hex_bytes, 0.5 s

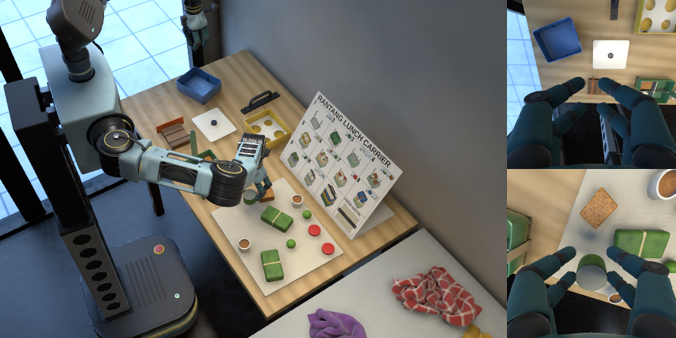R -1 1398 1035, 0 100 -1, 84 0 -54, 35, tips 19 -26 131, 19 26 131, -19 28 132, -19 -28 132. L -196 1167 1501, 0 100 0, 56 0 -83, 15, tips 19 15 131, 19 -15 131, -19 -15 131, -19 15 131. Base. Camera 2312, 0 78 63, 100 0 0

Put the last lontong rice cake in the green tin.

A643097277F87FF68FADE8008008008008008008007ED7FD80081B7FD7FF7FC800800800800DE3800800800800800800800800800800800800800800800
